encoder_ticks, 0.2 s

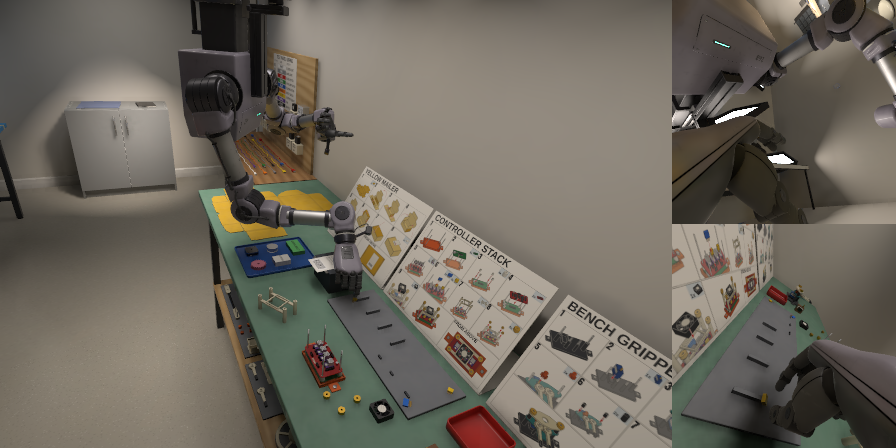R joints 9 -8 85 -45 -81 73, 487 -319 49, 3 -4 -100, 33 -94 5, 9, tips 15 30 124, 22 63 125, 5 44 74, -11 40 66, -27 38 60. L joints -11 53 138 158 -36 -166, 359 107 416, 74 -64 18, 66 65 -39, 96, tips 15 12 123, 26 -105 124, 5 -106 125, -16 -106 122, -40 -102 103. Torso joints 538. Base. Camera 535 -1269 727, -10 89 -44, 99 15 7
2154,1959,3011,1531,1129,2880,9,15,30,124,22,63,125,5,44,74,-11,40,66,-27,38,60,1922,2648,3623,3848,1635,156,96,15,12,123,26,-105,124,5,-106,125,-16,-106,122,-40,-102,103,538,0,0,2048

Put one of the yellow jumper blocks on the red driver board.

2156,1959,3004,1529,1129,2889,9,15,30,124,22,63,125,5,44,74,-11,40,66,-27,38,60,1923,2647,3623,3847,1635,158,96,15,12,123,26,-105,124,5,-106,125,-16,-106,122,-40,-102,103,538,0,0,2048
